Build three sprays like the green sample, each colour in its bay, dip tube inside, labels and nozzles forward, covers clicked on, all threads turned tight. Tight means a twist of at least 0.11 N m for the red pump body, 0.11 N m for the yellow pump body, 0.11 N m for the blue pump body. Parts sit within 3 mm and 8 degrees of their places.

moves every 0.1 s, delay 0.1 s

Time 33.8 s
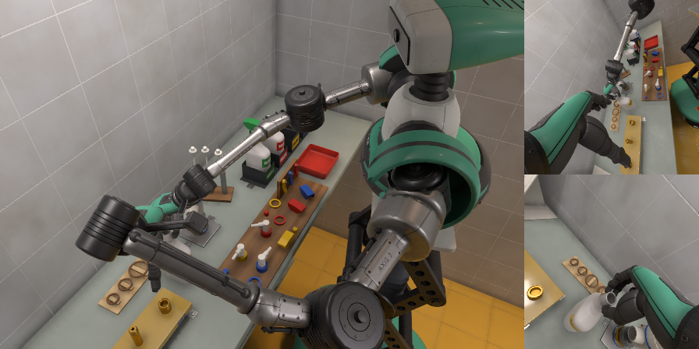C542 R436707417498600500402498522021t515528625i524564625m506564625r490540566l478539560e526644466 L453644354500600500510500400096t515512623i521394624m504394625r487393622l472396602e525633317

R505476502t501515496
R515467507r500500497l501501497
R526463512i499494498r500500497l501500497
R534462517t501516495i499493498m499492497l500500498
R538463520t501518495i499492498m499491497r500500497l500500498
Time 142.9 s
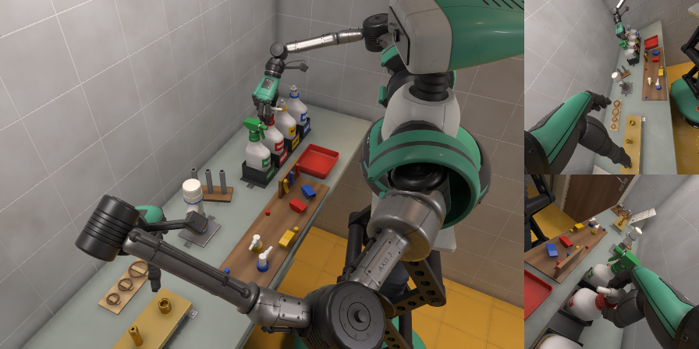C542 R504704546500600499449499414026t515526624i524567625m505567625r490541558l479540552e592633556 L453643354500600500510500400096t515512623i521394624m504394625r487393622l472396602e525633317

R500500500500523500500
R500500500500523500500r500501499l500501499
R500500500500524500500
R500500500500524500500
R500500500500524500500t509527491m500485494r499501499
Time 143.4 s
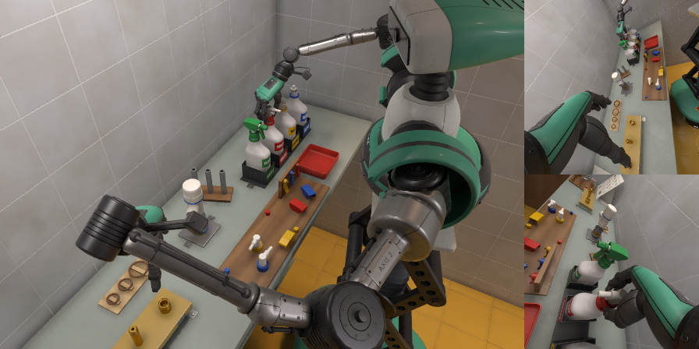C542 R504704546499600499418499443026t511526624i524566625m506567626r490542556l478542551e602632556 L453643354500600500510500400096t515512623i521394624m504394625r487393622l472396602e525633317

R500500500500524500500
R501500500500523500500
R500499500500515501500t512527491
R500499501500507500500
Rt516528491m499483493
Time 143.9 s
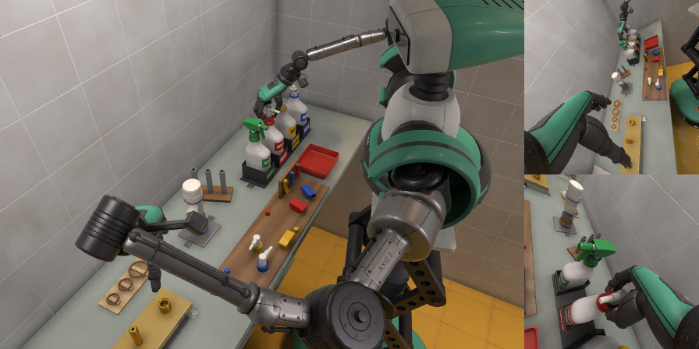C542 R504704546498600500403498477025t507526623i524565625m507568626r490543556l478542551e608631556 L453644354500600500510500400096t515512623i521394624m504394625r487393622l472396602e525633317

hold
Rt515523494i498490497m498486495
R501500501t506509499i499496499m499495499
R501501501t499500500i500501500m499500500
Rt500499500m500501500
R501499501t501499500i500502500m500502500
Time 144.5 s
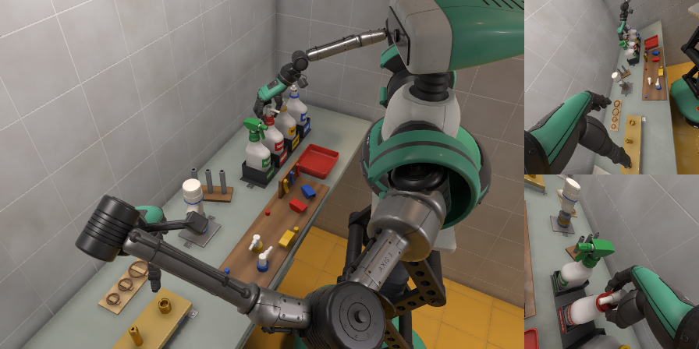C542 R504704546498600500402498478027t506525624i525566625m507569626r490543556l478542551e608631556 L453643354500600500510500400096t515512623i521394624m504394625r487393622l472396602e525633317

R501488500t501498500i500502500m500502500
R500475500i500502500m500502500
R500468500t500498500
R501467498t503499500i499501500m500499499r500499504l500499503
R498470489t506500500i499501500
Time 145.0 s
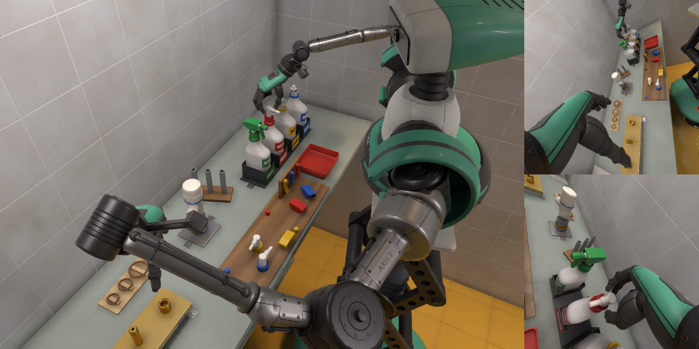C542 R504694547499600500402499479033t507522624i525569625m507572626r490543556l478542551e610630555 L453643354500600500510500400096t515512623i521394624m504394625r487393622l472396602e525633317

R493475478t506501501r500498507l501498506
R489481464t505501501m499499500l501499503
R486485454r500500503l500500503
R486490448t502501500r500500502l500500502
R487494446r500500502
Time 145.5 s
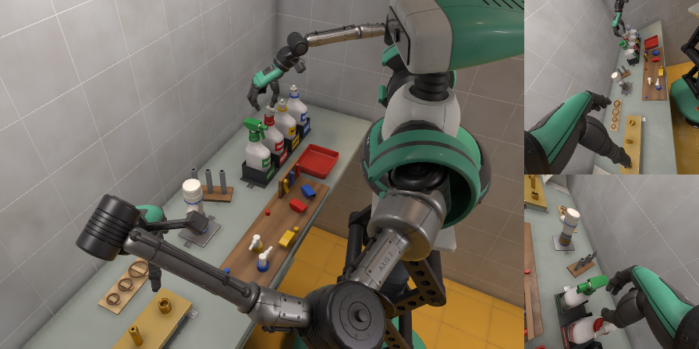C542 R499682530499600500402499479032t514523625i524570625m506570625r490541563l478540557e607630556 L453643354500600500510500400096t515512623i521394624m504394625r487393622l472396602e525633317

R489500446500501500500e469498502 Le500500499
R490503446499502500500r500500502l501500501
R491506447500504500500
R493511446500507500500
R493514447500508500500l500499501
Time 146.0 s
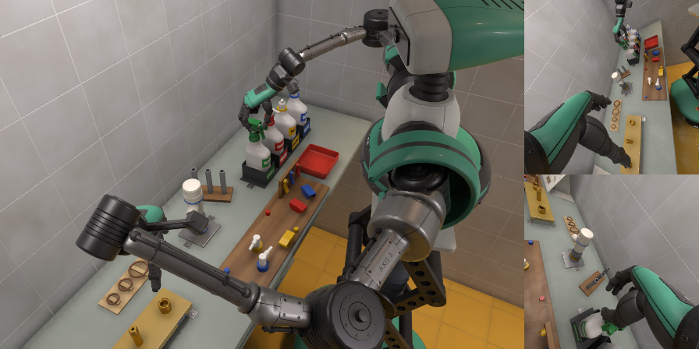C542 R493684501499600501401499484031t515524624i524570625m506570625r490541566l479540559e589629556 L453643354500600500510500400096t515512623i521394624m504394625r487393622l472396602e525633317

R494516447499508500500
R495519448499508500500e450507483
R497522450500508500500e450507479
R498525452500508500500
R500528453500508500500
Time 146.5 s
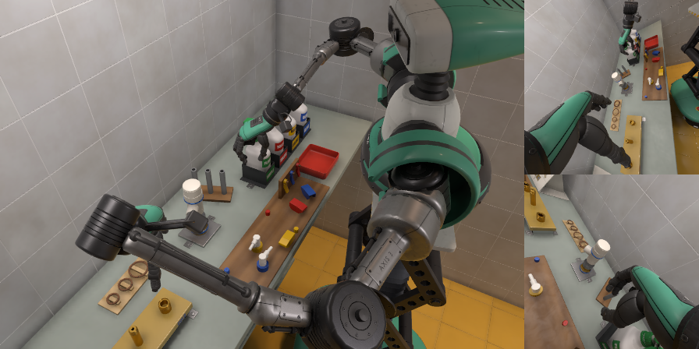C542 R491692476499600500400499497031t515524624i524570625m506570625r490541566l478539560e563633549 L453643354500600500510500400096t515512623i521394624m504394625r487393622l472396602e525633317

R500529454500508501500
R501532456500508500500
R503535458500508500500e468525461
R504537460500508500500e474525461
R505539464500507501500e480526461
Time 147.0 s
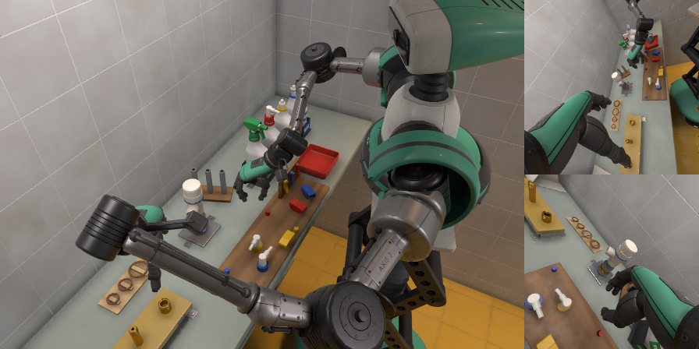C542 R491711450499600500401499513031t515524624i524570625m506570625r490541566l478539560e541645530 L453643354500600500510500400096t515512623i521394624m504394625r487393622l472396602e525633317

R505540469500507501500
R505536478500506500500
R504528486500505500500
R502517494
hold
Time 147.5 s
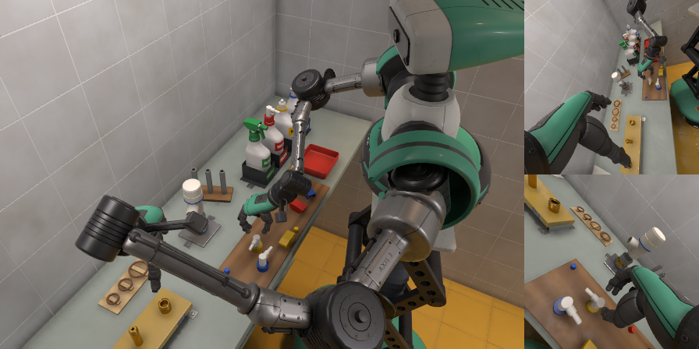C542 R493728438499600501403499523031t515524624i524570625m506570625r490541566l478539560e535658513 L453644354500600500510500400096t515512623i521394624m504394625r487393622l472396602e525633317

hold
hold
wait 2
R499499500
hold
hold
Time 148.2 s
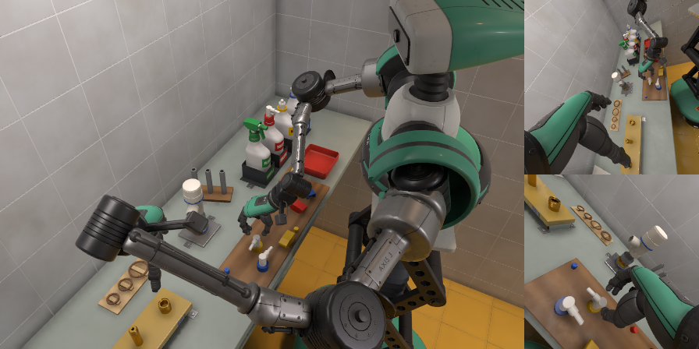C542 R493730437499600501403499524031t515524624i524570625m506570625r490541566l478539560e535659512 L453643354500600500510500400096t515512623i521394624m504394625r487393622l472396602e525633317

hold
R500509500
R500519500e501506496
R501523500499501501500e502508495
R500522500t500503500i500497500m500497500
R500516501t500505500i500495500m500495500
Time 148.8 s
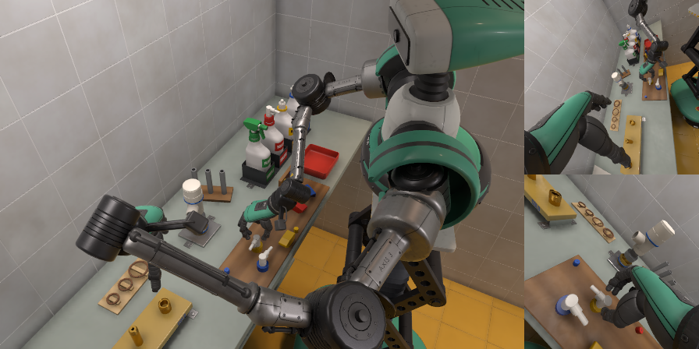C542 R493736437499600500403498525031t515524624i524570625m506570625r490541566l478539560e535661511 L453643354500600500510500400096t515512623i521394624m504394625r487393622l472396602e525633317

R500510501t500505500i500495500m500495500
Rt500505500i500495500m500495500
R501501499t500504500i500495500m500495500
Rt500504500i500495500m500495500
R500500500t500505500i500494500m500495500
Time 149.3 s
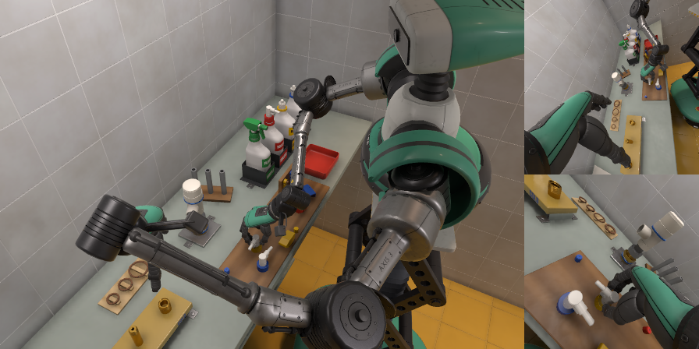C542 R493741437498600500403498525019t515530624i524563626m506563625r490541566l478539560e536664510 L453643354500600500510500400096t515512623i521394624m504394625r487393622l472396602e525633317

Rt500504499i499498499m500498499
Rt501512496i498495498m500496497r500500498l501501498
Rt503520493i498492497m500492496r500500497
Rt503522492i498489496m500491496l501500497
Ri498488496m500490496r500500497l501500497
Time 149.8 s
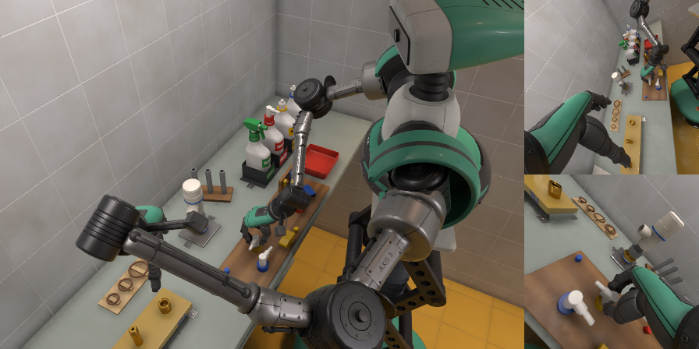C542 R493741437498600500403498525013t515532624i524561626m506560625r490541565l479540558e536664510 L453643354500600500510500400096t515512623i521394624m504394625r487393622l472396602e525633317

Rm499490496r500500497
R500498500r500500497l500500498
R500487502500497500500r500500497l500500498
R498475506500494500500
R494465515500489500500r500501497l500501498e500473527
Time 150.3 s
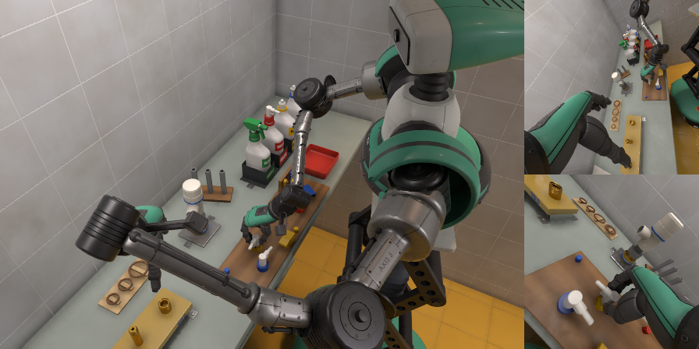C542 R493739438498600500403498523012t515533624i524561626m506560625r490540560l479540554e536663511 L453644354500600500510500400096t515512623i521394624m504394625r487393622l472396602e525633317

R491460524500484499500e505464537
R490458531500481499500e513461544
R490458534499481500500t502520493r500501498l500501499e520462544
R491460537499481500500
R491461538500481500500
